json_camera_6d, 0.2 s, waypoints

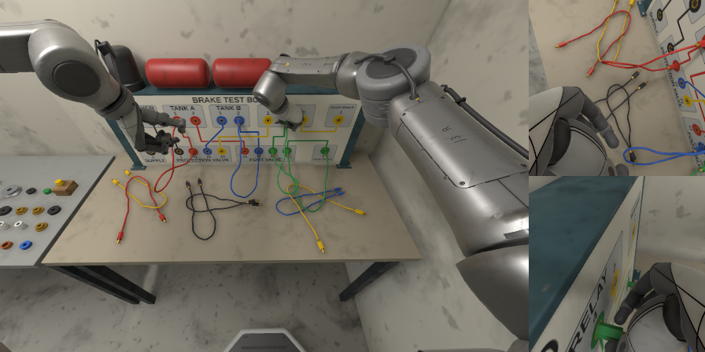R 86 -207 805, -17 20 97, 98 14 14, 10, tips 17 32 123, 18 69 124, 7 47 79, -11 43 71. L -208 -100 506, 70 6 71, 63 -53 -57, 11, tips 17 -32 122, 18 -70 124, 7 -47 80, -11 -43 71. Base. Head -1 47. Camera 703, 0 -68 -74
{"right": {"position": [0.086, -0.207, 0.805], "rotation": [0.108, -0.970, 0.219, 0.980, 0.141, 0.142], "gripper": 0.010, "thumb": [0.017, 0.032, 0.123], "index": [0.018, 0.069, 0.124], "middle": [0.007, 0.047, 0.079], "ring": [-0.011, 0.043, 0.071]}, "left": {"position": [-0.208, -0.100, 0.506], "rotation": [-0.348, -0.843, 0.410, 0.626, -0.534, -0.568], "gripper": 0.011, "thumb": [0.017, -0.032, 0.122], "index": [0.018, -0.070, 0.124], "middle": [0.007, -0.047, 0.080], "ring": [-0.011, -0.043, 0.071]}, "base": [0.000, 0.000, 0.000], "head": [-0.011, 0.821]}

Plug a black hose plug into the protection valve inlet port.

{"right": {"position": [0.090, -0.200, 0.778], "rotation": [0.110, -0.969, 0.221, 0.979, 0.144, 0.142], "gripper": 0.010, "thumb": [0.017, 0.032, 0.123], "index": [0.018, 0.069, 0.123], "middle": [0.006, 0.047, 0.080], "ring": [-0.011, 0.043, 0.070]}, "left": {"position": [-0.211, -0.095, 0.522], "rotation": [-0.362, -0.856, 0.369, 0.693, -0.512, -0.508], "gripper": 0.011, "thumb": [0.017, -0.032, 0.122], "index": [0.018, -0.071, 0.124], "middle": [0.006, -0.047, 0.080], "ring": [-0.011, -0.043, 0.071]}, "base": [0.000, 0.000, 0.000], "head": [-0.011, 0.821]}
